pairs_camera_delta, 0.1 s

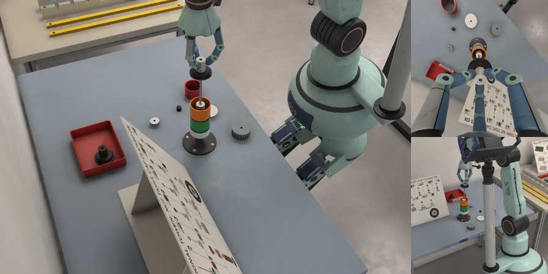R -13 -186 1023, 1 69 73, 54 61 -58, 18, tips 0 -16 146, 16 9 146, -14 9 146. Base. Camera 1712, 2 -67 -74

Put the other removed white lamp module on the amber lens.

position x=+0 y=+3 z=+4 grip=-15 thumb thumb_x=+0 thumb_y=+8 thumb_z=-3 index index_x=-12 index_y=-7 index_z=-6 middle middle_x=+11 middle_y=-5 middle_z=-5 | base forward=+0 left=+0 turn_left=+0.0
